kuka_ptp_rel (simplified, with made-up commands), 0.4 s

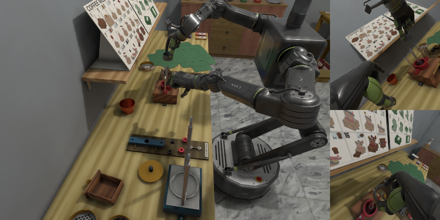R joints 106 5 -96 76 69 -104 137, 576 -21 277, 28 12 -95, 41 -91 0, 32, tips 16 14 124, 15 78 125, 7 45 62, -10 43 56, -22 41 51. L joints 110 72 -120 123 30 -23 66, 511 214 221, 44 -24 -87, -77 40 -50, 54, tips 15 0 125, 15 -94 125, 6 -44 74, -10 -40 66, -22 -39 60. Torso joints 356. Base. Camera 450 978 760, 11 -74 -66, -99 -14 0

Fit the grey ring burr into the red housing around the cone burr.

R: PTP_REL {A1 -4.11, A2 -2.72, A3 -2.84, A4 -1.77, A5 -2.11, A6 3.08, A7 2.94}
R: GRIP(17.1)
L: PTP_REL {A1 0.52, A2 0.15, A3 -0.69, A4 -0.13, A5 0.83, A6 0.62, A7 -0.72}
